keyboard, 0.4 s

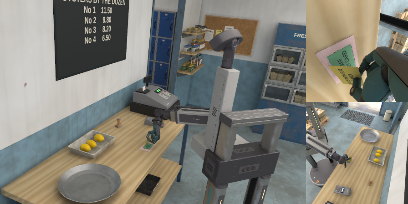R 50 946 1715, -74 45 -50, 67 59 -45, 0, tips 17 40 103, 21 50 102, 7 32 70, -8 28 65, -17 31 57. Camera 1895, 3 35 94, 100 -9 0

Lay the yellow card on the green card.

> d1 f3
